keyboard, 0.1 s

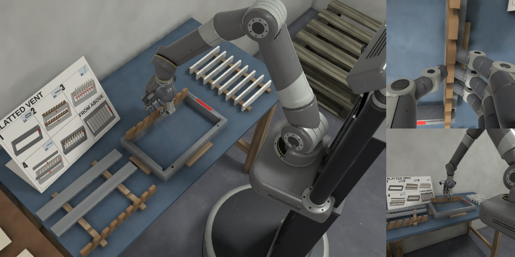R -57 1306 1020, -10 99 3, -74 -9 67, 6, tips 0 -15 175, 30 13 177, 0 13 177, -30 13 178. Camera 1392, 5 81 58, 100 -6 0

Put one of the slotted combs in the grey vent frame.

> f2 x6
